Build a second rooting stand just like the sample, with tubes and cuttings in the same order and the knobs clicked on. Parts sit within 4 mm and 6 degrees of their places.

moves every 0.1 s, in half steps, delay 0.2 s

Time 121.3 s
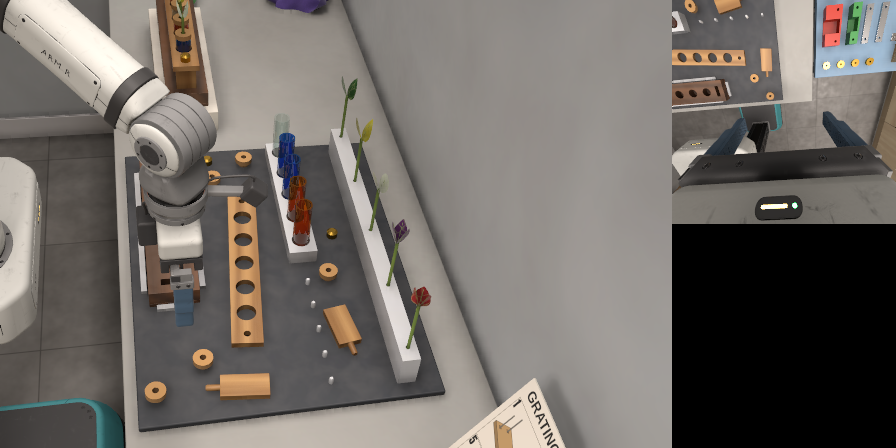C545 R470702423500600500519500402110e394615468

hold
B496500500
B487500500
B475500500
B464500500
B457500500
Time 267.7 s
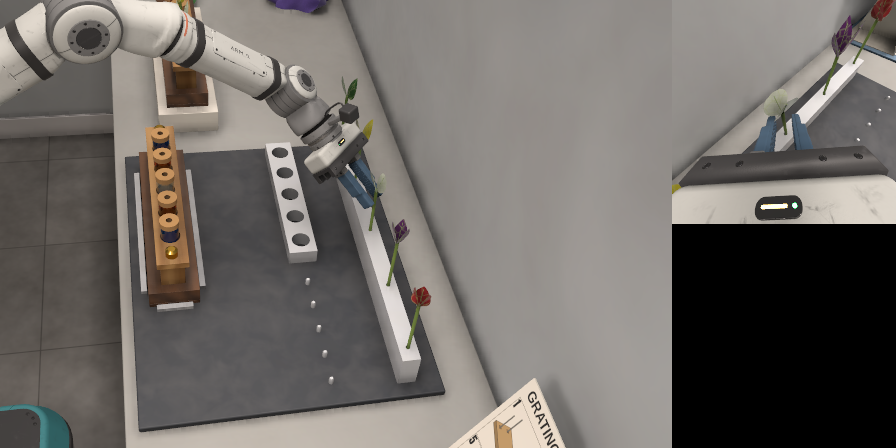C545 R540750517566564461448502415022e427666508

R500500500500500500478
hold
hold
hold
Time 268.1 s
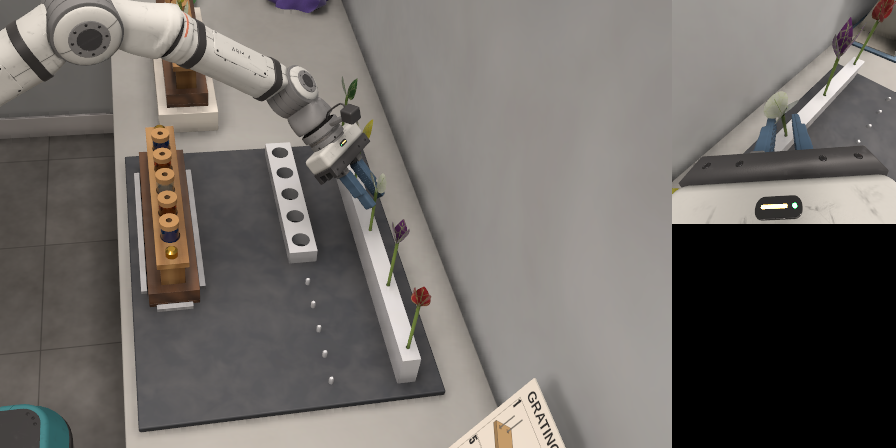C545 R540750517566564461448502415019e427666508

hold
hold
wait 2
R500478500
R500454500
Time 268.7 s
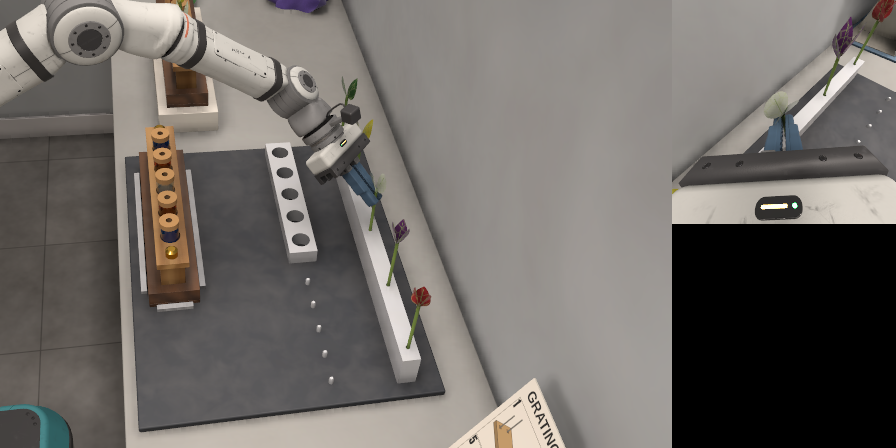C545 R540750517566564461448502415004e427666508

R498420500
R498402499
R496400499
R486414495
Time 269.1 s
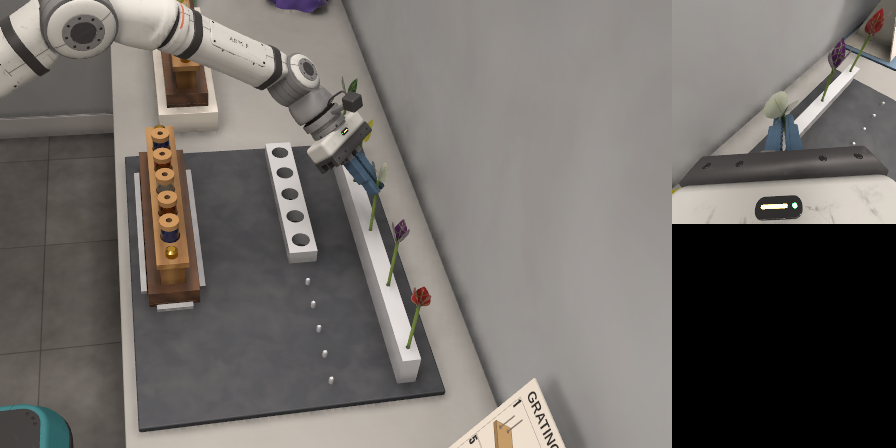C545 R540739517566564461448502414004e424659506

R459434492
R430450484
R406464478
R395476474
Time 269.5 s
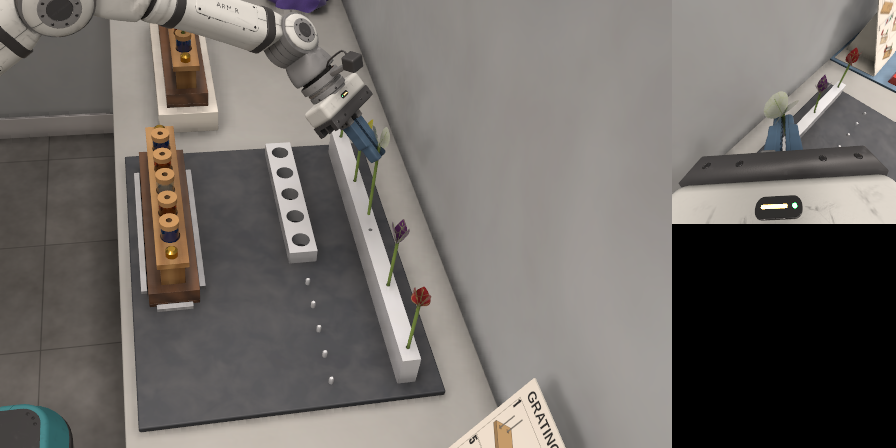C545 R536724516566564461448502414004e418651504

R390484473499500502500
R389486474
R389488474
R389488474
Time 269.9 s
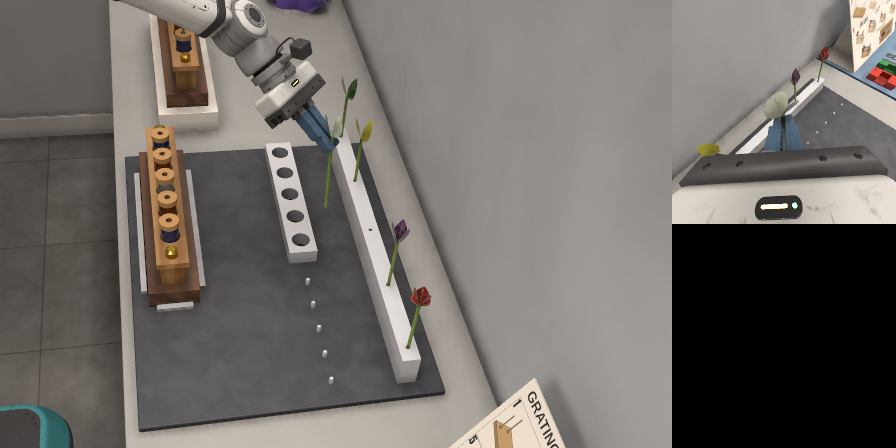C545 R515718511567564462449502414004e403635499

R388490472
R388488472
R389488474
R389488474499502502500
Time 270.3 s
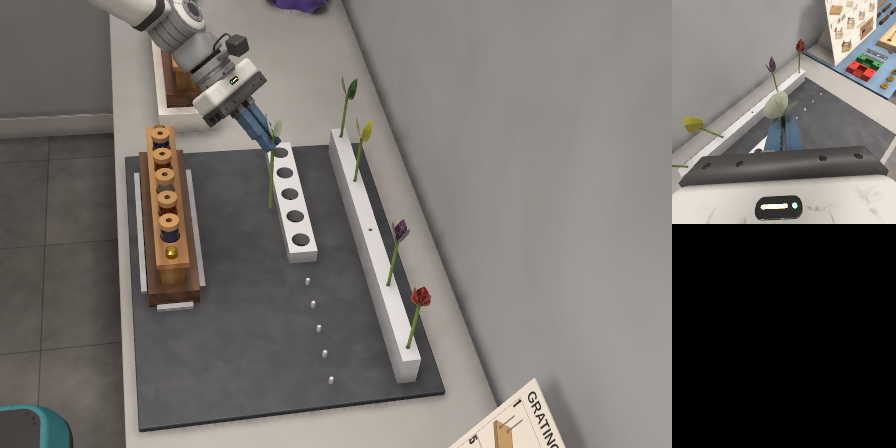C545 R492715506567564462449502414004e386624494

R389492474
R395494474
R415498480
R439502486
